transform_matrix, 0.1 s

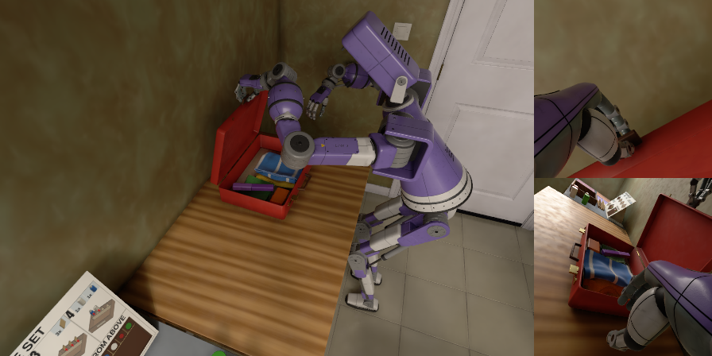R 416 -255 182, 8 16 -98, 45 88 17, 40, tips 15 19 125, 21 74 125, 4 74 125, -13 75 122. L 643 48 403, 40 -13 -90, -91 5 -41, 3, tips 15 -34 124, 21 -52 125, 4 -52 125, -12 -53 122. Base. Camera 151 1078 1009, 28 -68 -67, -94 -35 -3
right matrix: -0.890 0.450 0.075 0.416 0.457 0.876 0.157 -0.255 0.005 0.174 -0.985 0.182; gripper: 0.040; thumb: 0.015 0.019 0.125; index: 0.021 0.074 0.125; middle: 0.004 0.074 0.125; ring: -0.013 0.075 0.122
left matrix: -0.098 -0.909 0.405 0.643 -0.990 0.048 -0.133 0.048 0.102 -0.414 -0.905 0.403; gripper: 0.003; thumb: 0.015 -0.034 0.124; index: 0.021 -0.052 0.125; middle: 0.004 -0.052 0.125; ring: -0.012 -0.053 0.122
base: 0.000 0.000 0.000

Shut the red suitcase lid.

right matrix: -0.890 0.450 0.075 0.416 0.457 0.876 0.156 -0.255 0.004 0.173 -0.985 0.182
left matrix: -0.102 -0.894 0.436 0.620 -0.989 0.043 -0.143 0.049 0.109 -0.446 -0.889 0.397; gripper: 0.000; thumb: 0.016 -0.043 0.121; index: 0.020 -0.049 0.122; middle: 0.004 -0.048 0.123; ring: -0.013 -0.052 0.121
